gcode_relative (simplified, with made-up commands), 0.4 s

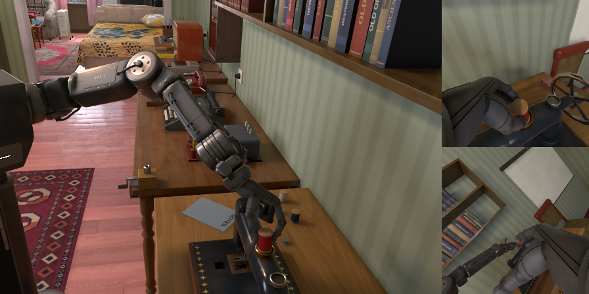R 407 -38 484, -3 100 -4, 100 3 -4, 81, tips 13 -10 103, 18 89 104, 3 90 105, -11 90 102, -24 88 86. L 753 342 270, 43 -38 -82, -67 -75 0, 20, tips 13 -22 104, 20 -55 105, 5 -54 105, -9 -36 47, -18 -35 43. Camera 1065 -144 741, -61 66 -44, 72 69 5

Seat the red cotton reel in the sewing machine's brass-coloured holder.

T2 G91 G1 X-2.3 Y1.8 Z10.6 A0.0 B0.0 C0.0 S5.4
